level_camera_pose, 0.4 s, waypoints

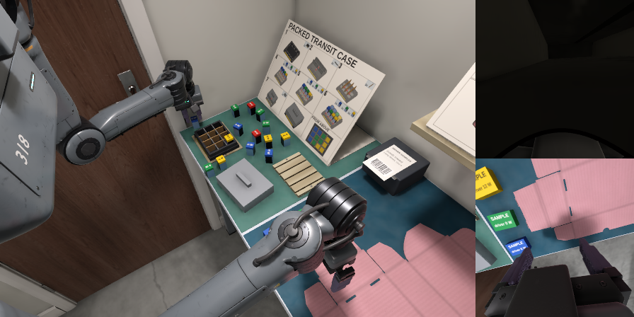R 94 605 235, 0 100 0, 37 0 -93, 94. L -250 682 811, -5 98 17, 97 0 25, 34. Base. Camera 739, -10 75 65, 99 13 0
R524651309500600500537500407094 L438671453495598517597500525034 B500500500

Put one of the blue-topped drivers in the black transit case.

L438674453496598517597500525017
